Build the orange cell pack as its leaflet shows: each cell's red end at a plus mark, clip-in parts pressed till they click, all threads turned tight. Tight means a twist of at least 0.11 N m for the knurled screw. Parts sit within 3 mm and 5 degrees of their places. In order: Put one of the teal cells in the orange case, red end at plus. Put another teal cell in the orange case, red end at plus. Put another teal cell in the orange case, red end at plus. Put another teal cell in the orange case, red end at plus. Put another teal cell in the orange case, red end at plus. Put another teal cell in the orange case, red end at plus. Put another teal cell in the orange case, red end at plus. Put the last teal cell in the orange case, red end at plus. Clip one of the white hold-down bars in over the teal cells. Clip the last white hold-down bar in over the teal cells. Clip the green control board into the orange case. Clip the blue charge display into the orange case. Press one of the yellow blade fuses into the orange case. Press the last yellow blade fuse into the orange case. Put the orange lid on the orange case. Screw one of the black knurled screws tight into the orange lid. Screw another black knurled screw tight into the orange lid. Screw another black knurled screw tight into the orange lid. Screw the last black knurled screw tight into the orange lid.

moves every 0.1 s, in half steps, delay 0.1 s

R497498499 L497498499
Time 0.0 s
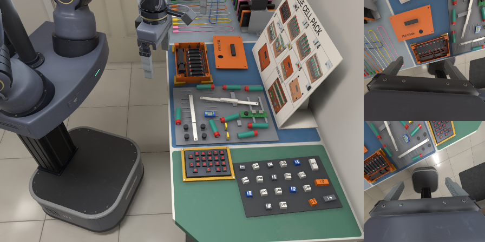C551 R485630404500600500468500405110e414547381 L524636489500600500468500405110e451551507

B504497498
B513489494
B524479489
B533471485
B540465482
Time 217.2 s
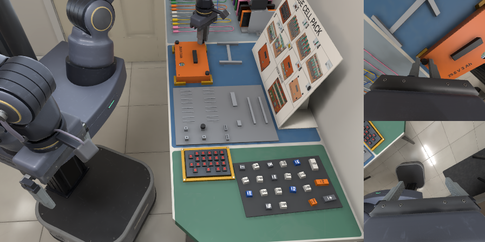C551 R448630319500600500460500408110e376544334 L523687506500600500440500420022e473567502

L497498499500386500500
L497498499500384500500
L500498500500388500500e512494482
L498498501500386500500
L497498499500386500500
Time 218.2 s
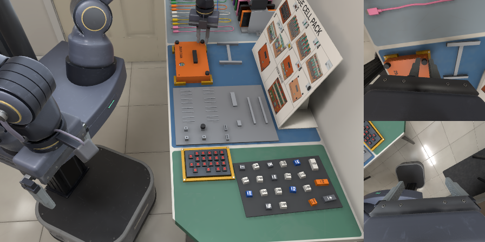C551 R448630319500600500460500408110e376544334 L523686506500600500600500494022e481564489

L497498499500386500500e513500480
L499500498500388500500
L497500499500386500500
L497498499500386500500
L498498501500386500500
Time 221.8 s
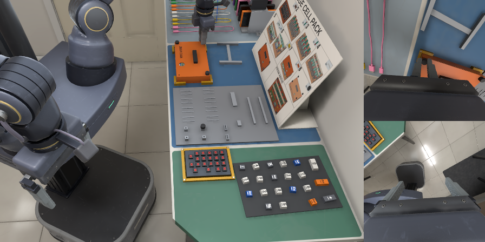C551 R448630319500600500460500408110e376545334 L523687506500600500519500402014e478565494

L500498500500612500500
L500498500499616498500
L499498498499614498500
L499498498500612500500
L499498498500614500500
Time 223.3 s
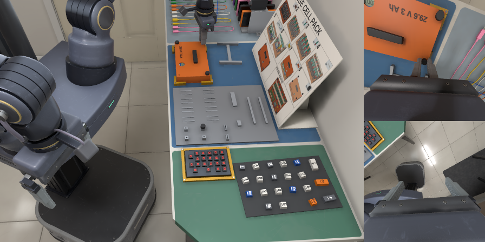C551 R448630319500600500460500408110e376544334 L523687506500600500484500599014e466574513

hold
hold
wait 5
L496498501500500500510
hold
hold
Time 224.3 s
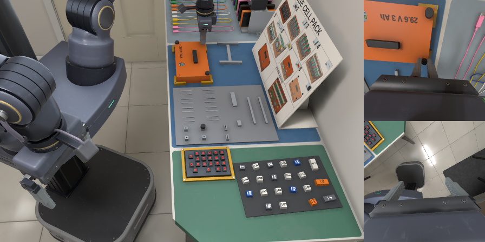C551 R448630319500600500460500408110e376544334 L523687506500600500495500600014e466574513

L497498499
hold
hold
L499490498
L499476498
L497468478500482500500
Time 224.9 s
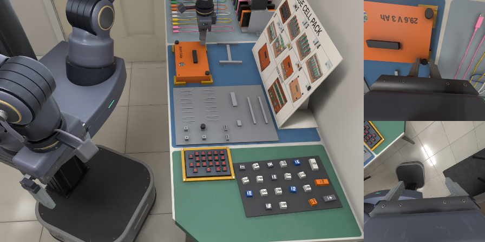C551 R448630319500600500460500408110e376544334 L523686506500600500495500600024e465574513

L495472441500450500500
L495484408500424500500
L494492389500408500500
L494496385500404500500e536480453
L492498386500404500500e537486454
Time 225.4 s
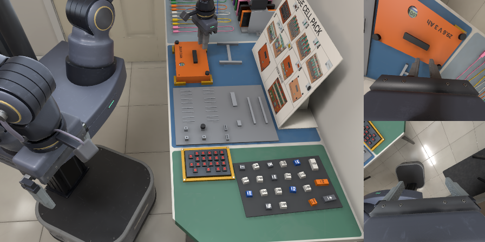C551 R448630319500600500460500408110e376544334 L522681489500600500448500585024e469566504

L493500390500406500500e538490451
L493498387500406500500
L493498387500406500500
L493498387498404501500
L494498385498402501500
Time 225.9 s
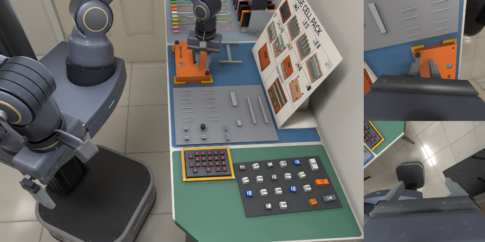C551 R448630319500600500460500408110e376545334 L521681458500600501401500514024e480563489

L493498383500402500500
L493498383500402500500
L494498385500402500500e536504419
L494498385500402500500e531506415
L494500382499402498500e522506406
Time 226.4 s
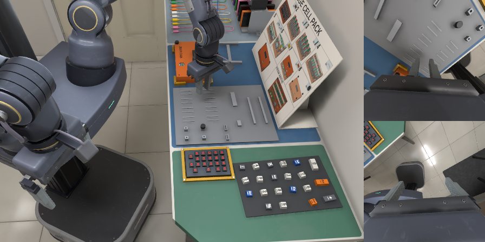C551 R448630319500600500460500408110e375544334 L519681426500600500428500430024e490563469

L494502389499406498500e515508406
L494510403500414500500
L496518431500432500500
L497520466497464499500
L498516494497490499500
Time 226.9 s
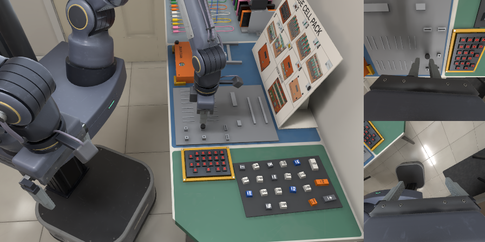C551 R448630319500600500460500408110e375545334 L518683399500600501500501400024e495566445

L499508503
hold
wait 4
L499500503
hold
hold
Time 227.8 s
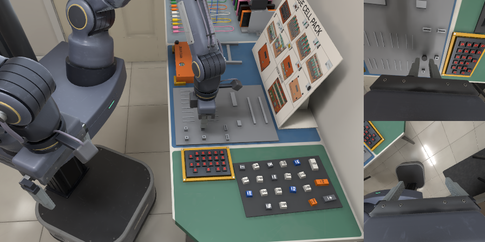C551 R448630319500600500460500408110e375545334 L518686398500600500505500400024e496567444

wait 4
L500510500
L500520500
L501522502
L501516502
L498510501
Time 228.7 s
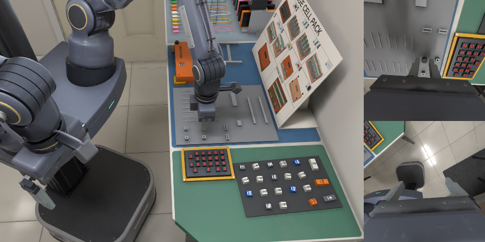C551 R448630319500600500460500408110e375545334 L518689398500600500505500400024e497569442

hold
hold
hold
L500498500500500500476
hold
hold
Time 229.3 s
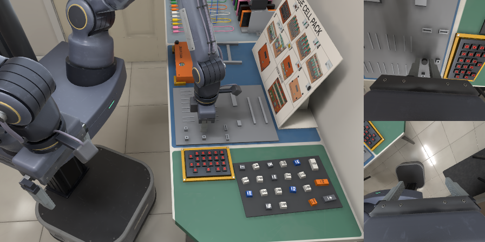C551 R448630319500600500460500408110e375545334 L519691398500600500505500400024e498570441

hold
hold
hold
L498490501
L498474501
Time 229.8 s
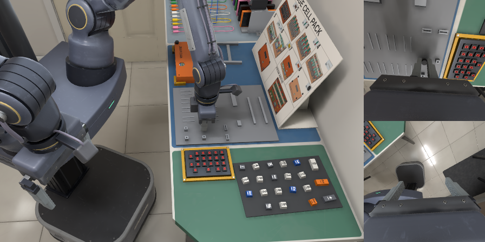C551 R448630319500600500460500408110e375545334 L519691398500600500505500400014e498570441

L494456513500476500500
L488444532500436500500
L481452551500408500500
L476472569500396500500e457458526
L473488580500394500500e462466525
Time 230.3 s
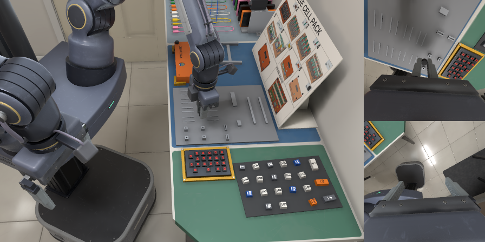C551 R448630319500600500460500408110e375545334 L516680404500600500544500410014e489560446

L472496585500394500500e464470521
L471498584500396500500e464474519
L469498585501394502500e464476519
L470498582501394502500e467480519
L472498581502396499500e469482518
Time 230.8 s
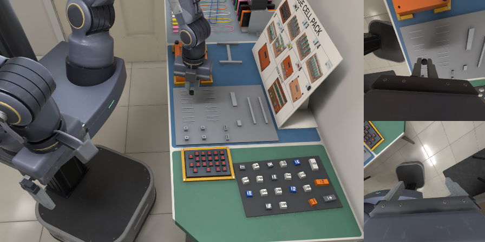C551 R448630319500600500460500408110e376544334 L509678427500600499599500489014e479552452

L471498584502396499500
L470496582500396500500
L472498581500398500500e475486502
L472498581501400502500e482490483
L477504560501424502500e495496474
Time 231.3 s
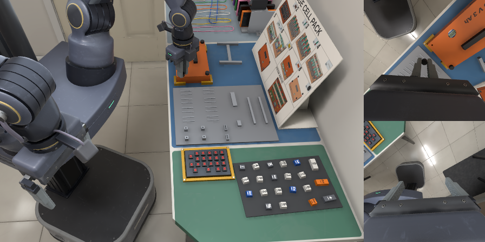C551 R448630319500600500460500408110e376544334 L501678449500600499564500577014e471548457

L489514527502466499500e513506480
L497516507e519508485
hold
hold
L498498501
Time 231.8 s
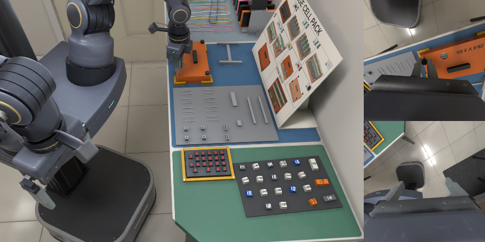C551 R448630319500600500460500408110e376544334 L499680456500600500533500594014e472548453

L498498501500500500500
hold
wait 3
L498510501
L500518500
L500516500
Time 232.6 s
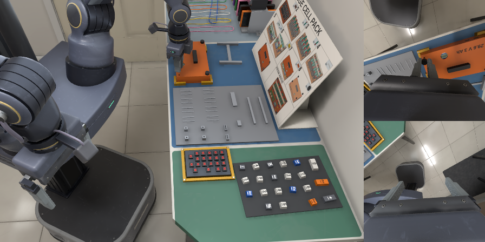C551 R448630319500600500460500408110e376544334 L499681457500600500533500594014e473549453

L498510501
L498510501
L498510501
hold
hold
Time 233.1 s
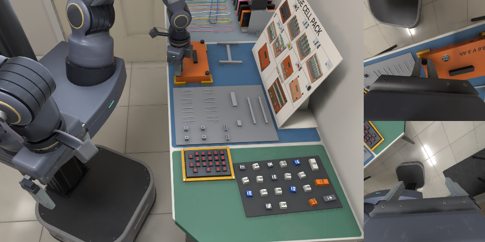C551 R448630319500600500460500408110e376544334 L499685457500600500534500594014e478551453

hold
L498504501
L498508501500508500500
L498506501500546500500
L498502501500588500500
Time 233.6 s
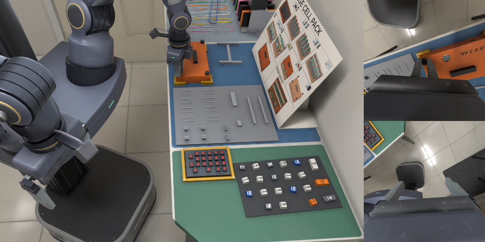C551 R448630319500600500460500408110e376544334 L499686457500600500540500592014e479552453

L498502501500610500500
L498502501500612500500
L498502501500616500500
L498502501500616500500
L500502500500614500500
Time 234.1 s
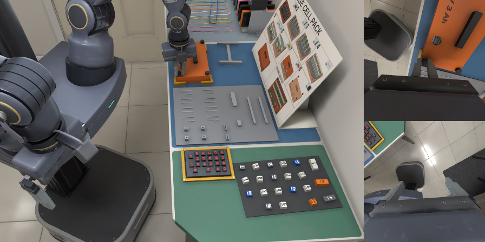C551 R448630319500600500460500408110e376544334 L499686457500600500599500515014e478552460

L500502500500614500500e502508539
L500502500500614500500
L500502500500614500500
L500502500500616500500
L500502500500614500500
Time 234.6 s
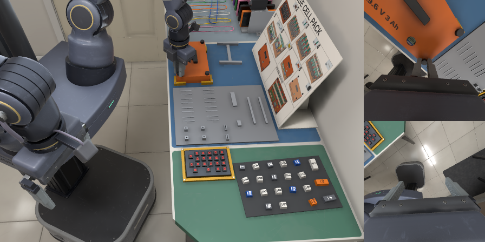C551 R448630319500600500460500408110e376544334 L499686457500600500562500421014e478553469

L500502500500614500500
L500502500500614500500
L499502498500614500500
L499502498500614500500
L497502499500612500500
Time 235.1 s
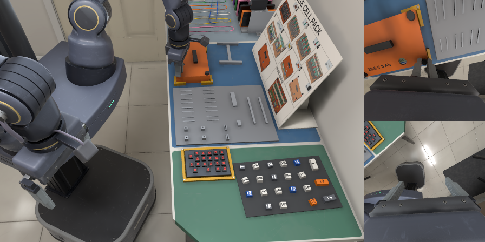C551 R448630319500600500460500408110e376544334 L499686456500600500461500408014e477555476

L497502499500614500500
L497502499500614500500
L497502499500616500500
L497502499500614500500
L497504499500614500500e500514526
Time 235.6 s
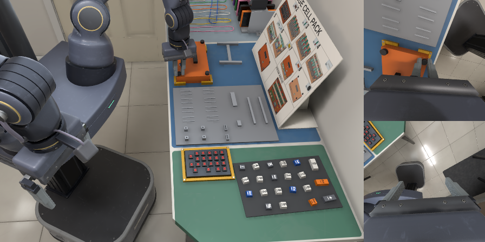C551 R448630319500600500460500408110e376544334 L499686456500600500401500488014e477557482

L497504499500616500500
L497502499500614500500
L497502499500614500500
L498502501500614500500
L498502501500614500500
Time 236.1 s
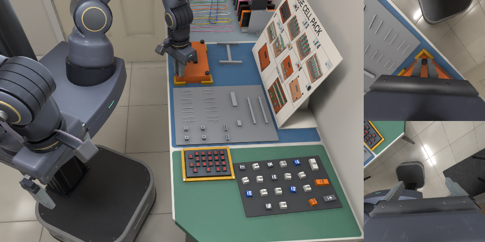C551 R448630319500600500460500408110e376545334 L499686456500600500441500581014e476560488

L498504501500612500500
L498504501500614500500
L498502501500616500500e502516525
L498504501500616500500
L498504501500608500500
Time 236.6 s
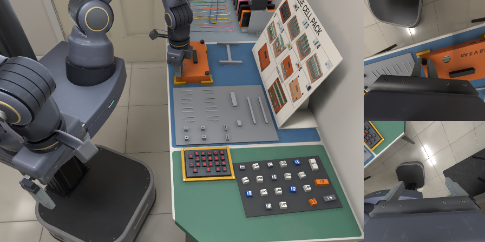C551 R448630319500600500460500408110e376544334 L499686457500600500541500591014e475562493

L498502501500566500500
L498502501500524500500
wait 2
L498502501500500500510
L498502501500500500508
hold
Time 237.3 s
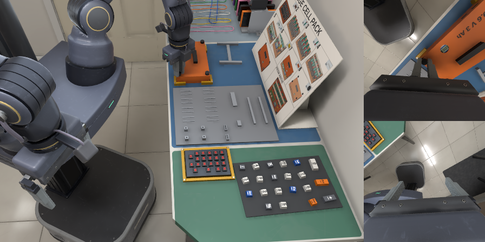C551 R448630319500600500460500408110e376544334 L499686457500600500574500567014e475564495

hold
L497502499500492500500
L497500499500450500500
L497498499500408500500
L500498500500390500500
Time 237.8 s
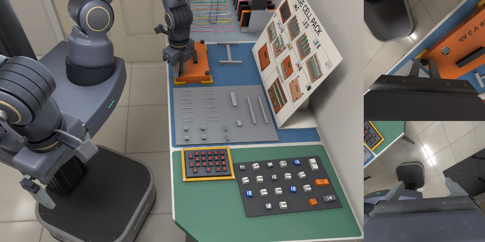C551 R448630319500600500460500408110e376544334 L499687457500600500569500573022e476564495

L500498500500386500500
L497498499500382500500e500492486
L497498499500382500500
L497498499500384500500
L500498500502382499500
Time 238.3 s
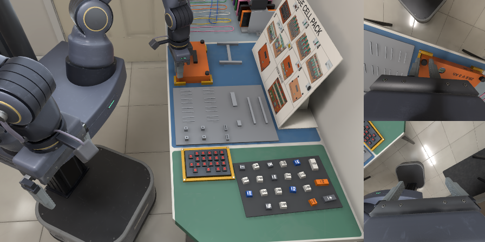C551 R448630319500600500460500408110e376544334 L499687456500600500462500593022e476561490

L500500500500382500500
L500500500500382500500
L498498501500386500500
L497498499500384500500
L497498499500382500500e501494483
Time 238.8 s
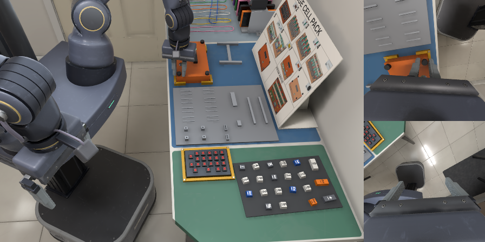C551 R448630319500600500460500408110e376544334 L499687456500600500400500509022e477558484

L498500501500384500500
L498500501500382500500
L498498501500386500500
L498498501500382500500
L498498501500382500500
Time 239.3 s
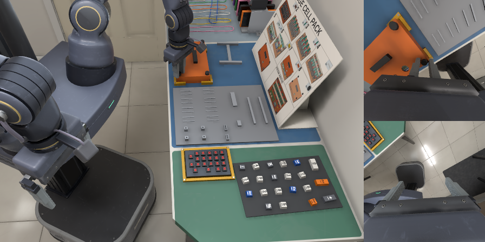C551 R448630319500600500460500408110e376544334 L499687456500600500446500416022e477556478

L498498501500386500500
L498500501500384500500
L497500499500386500500
L497498499500384500500
L498498501500382500500e502496477
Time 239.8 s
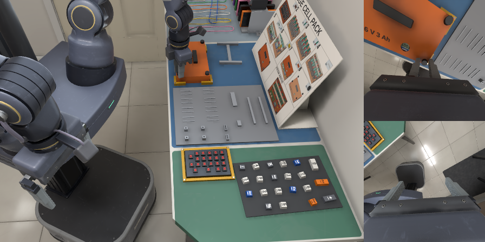C551 R448630319500600500460500408110e376544334 L499687457500600500551500414022e478554470

L498500501500384500500
L498500501499384498500
L497498499499384498500
L497498499500384500500
L498498501500384500500
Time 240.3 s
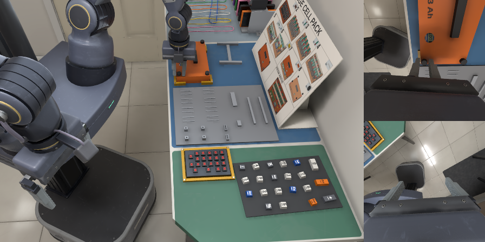C551 R448630319500600500460500408110e376544334 L499687456500600500600500506022e479552462

L498498501500386500500
L498500501500384500500
L498500501500386500500
L498498501500394500500
L497498499500432500500
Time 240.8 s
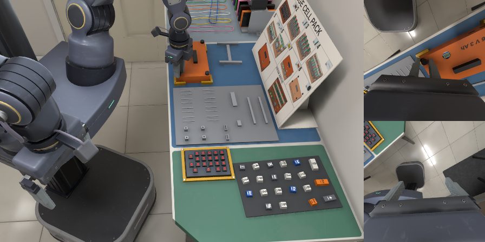C551 R448630319500600500460500408110e376544334 L499687457500600500541500591022e479552453

hold
L498500501500498500500
hold
L500500500500500500478
L500498500e501500490
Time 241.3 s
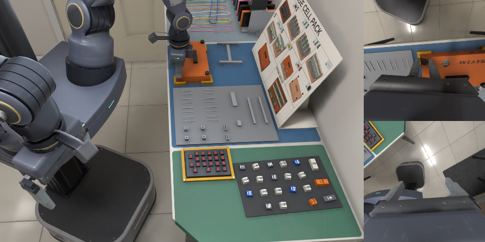C551 R448630319500600500460500408110e376544334 L499687456500600500511500599022e479552450

Le500500488
hold
hold
hold
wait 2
L498498501500508500500
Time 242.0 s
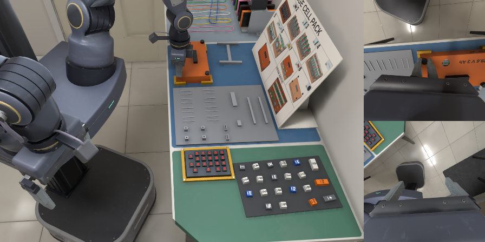C551 R448630319500600500460500408110e376544334 L499686456500600500511500599014e479552449

L498498501500548500500
L498498501500592500500
L498498501500614500500
L498498501500618500500
L498498501500618500500
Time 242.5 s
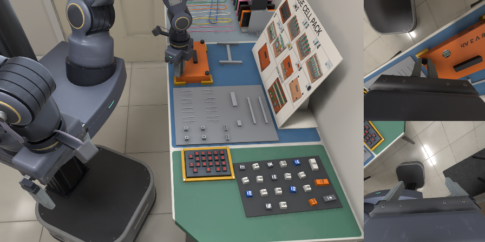C551 R448630319500600500460500408110e376544334 L499686456500600500563500577014e479552453

L499498503500614500500
L499498503500614500500
L499498503500614500500
L499498503500614500500
L499498503500614500500
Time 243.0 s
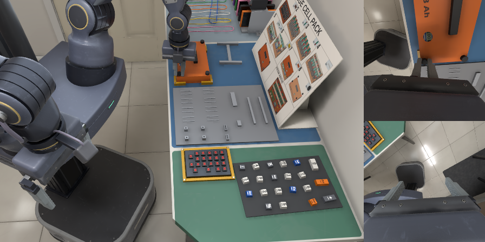C551 R448630319500600500460500408110e376544334 L499686456500600500597500478014e479552461

L499498503500618500500
L499498503500614500500
L498498501500616500500
L498498501500616500500e497508540
L498498501500618500500
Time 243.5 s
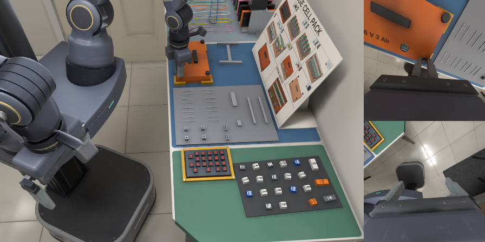C551 R448630319500600500460500408110e376544334 L499686456500600500526500403014e478553469

L498498501500618500500
L498498501500616500500
L498498501500616500500
L497498499500616500500
L497498499500614500500
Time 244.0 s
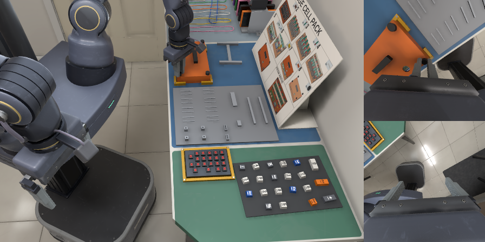C551 R448630319500600500460500408110e376544334 L499686457500600500425500434014e477556478

L497498499500618500500
L497498499500616500500
L497498499500616500500
L497498499500616500500
L497498499500618500500
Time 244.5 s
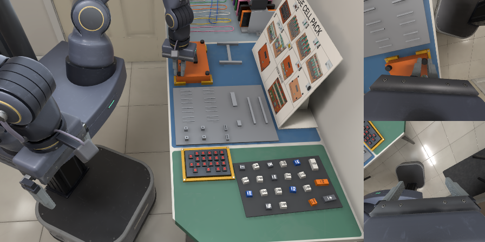C551 R448630319500600500460500408110e376544334 L499687457500600500406500535014e477558484

L497498499500618500500
L497498499500618500500
L497498499500614500500
L498498501500614500500e496516527
L497500502500618500500
